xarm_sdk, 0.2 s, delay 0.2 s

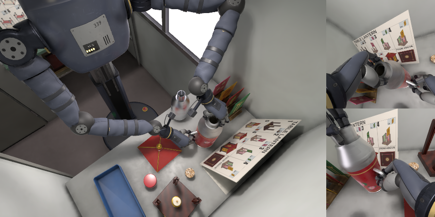R 498 198 113, 0 77 -64, 100 0 0, 0, tips 15 39 123, 23 47 125, 7 48 124, -10 41 60, -22 41 55. L 530 267 257, 0 0 -100, -87 -49 0, 51, tips 15 -15 124, 22 -81 126, 5 -81 125, -13 -75 122, -27 -77 109. Base. Camera 690 -97 1064, -38 24 -89, 58 82 -2
right.set_servo_cartesian([498.4, 197.6, 113.2, 179.6, -49.9, 90.6])
right.set_gripper_position(0)
right.move_thumb(14.7, 39.0, 123.1)
right.move_index(23.1, 47.4, 124.7)
right.move_middle(6.5, 48.3, 124.4)
right.move_ring(-10.1, 40.9, 60.3)
right.move_little(-21.6, 40.5, 54.8)
left.set_servo_cartesian([529.5, 266.8, 256.6, -179.9, -0.1, -60.5])
left.set_gripper_position(448)
left.move_thumb(14.8, -15.3, 124.5)
left.move_index(21.6, -80.5, 125.7)
left.move_middle(4.6, -81.4, 125.0)
left.move_ring(-12.6, -74.5, 121.6)
left.move_little(-27.4, -76.7, 109.2)
base.move(0.0, 0.0, 0.0)

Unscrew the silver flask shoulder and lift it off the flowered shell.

right.set_servo_cartesian([497.8, 197.6, 113.3, 179.6, -50.0, 90.6])
right.move_thumb(14.8, 42.6, 121.8)
right.move_index(23.6, 49.2, 124.4)
right.move_middle(6.5, 47.6, 124.1)
right.move_ring(-10.1, 41.0, 60.4)
right.move_little(-21.2, 40.5, 54.8)
left.set_servo_cartesian([529.5, 267.0, 257.7, -180.1, 0.0, -20.2])
left.set_gripper_position(313)
left.move_thumb(18.2, -41.4, 119.4)
left.move_index(20.4, -61.0, 122.6)
left.move_middle(3.9, -74.5, 123.9)
left.move_ring(-12.6, -74.3, 121.6)
left.move_little(-27.4, -76.6, 109.3)
